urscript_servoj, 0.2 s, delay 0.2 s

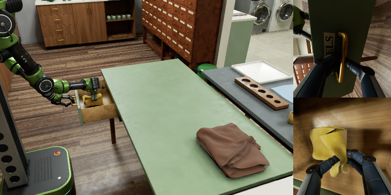R joints -24 14 61 61 -62 90, 490 94 727, 0 30 -95, -2 -95 -30, 4, tips 0 -10 143, 12 10 145, -12 11 145. L joints -42 -32 91 -29 -40 60, 344 147 704, 93 -1 -37, -37 0 -93, 0, tips 0 5 144, 12 1 145, -12 0 144. Torso joints 658. Base. Camera 320 -1504 1687, 29 80 -52, 94 -34 0
servoj([-0.4158, 0.2376, 1.0732, 1.0606, -1.0736, 1.5764]) # right
rq_move(248) # right
set_thumb([0.000, -0.010, 0.143]) # right
set_index([0.012, 0.010, 0.145]) # right
set_middle([-0.012, 0.011, 0.145]) # right
servoj([-0.7303, -0.5543, 1.5824, -0.5043, -0.7051, 1.0520]) # left
rq_move(255) # left
set_thumb([0.000, 0.005, 0.144]) # left
set_index([0.012, 0.001, 0.145]) # left
set_middle([-0.012, 0.000, 0.144]) # left
set_torso([0.658])
set_base([0.000, 0.000, 0.0000])

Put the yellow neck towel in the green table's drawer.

servoj([-0.3662, 0.2492, 0.9653, 1.1126, -1.0700, 1.4487]) # right
rq_move(255) # right
set_thumb([0.000, 0.005, 0.135]) # right
set_index([0.012, -0.002, 0.139]) # right
set_middle([-0.012, -0.003, 0.140]) # right
servoj([-0.7339, -0.5576, 1.5895, -0.5011, -0.7107, 1.0513]) # left
set_thumb([0.000, -0.012, 0.134]) # left
set_index([0.012, 0.012, 0.137]) # left
set_middle([-0.012, 0.009, 0.139]) # left
set_base([0.000, 0.000, -0.0003])
